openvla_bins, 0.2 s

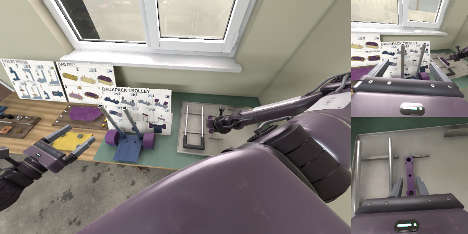R 243 44 773, 6 2 100, 99 9 -6, 36. L -352 63 426, 39 -60 70, 92 32 -23, 110. Base. Head -30 54. Camera 710, 0 -59 -81

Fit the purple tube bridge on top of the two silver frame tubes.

130 129 140 128 128 128 83 128 128 128 128 128 128 255 128 128 128 128 128
